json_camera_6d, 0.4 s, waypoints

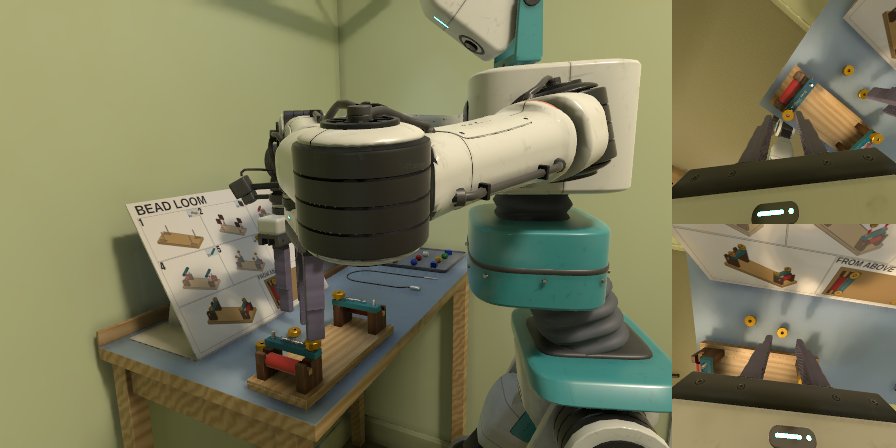R -76 142 816, 5 98 19, 52 -18 83, 43. L -34 138 611, 3 98 19, -23 -18 96, 43. Base. Camera 358, -4 -98 -18
{"right": {"position": [-0.076, 0.142, 0.816], "rotation": [-0.854, -0.058, 0.518, 0.519, -0.184, 0.835], "gripper": 0.043}, "left": {"position": [-0.034, 0.138, 0.611], "rotation": [-0.973, 0.073, -0.221, -0.230, -0.175, 0.957], "gripper": 0.043}, "base": [0.000, 0.000, 0.000]}

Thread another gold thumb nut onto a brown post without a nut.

{"right": {"position": [-0.081, 0.156, 0.817], "rotation": [-0.896, -0.053, 0.441, 0.443, -0.182, 0.878], "gripper": 0.043}, "left": {"position": [-0.034, 0.136, 0.606], "rotation": [-0.562, 0.169, -0.810, -0.827, -0.075, 0.558], "gripper": 0.043}, "base": [0.000, 0.000, 0.000]}
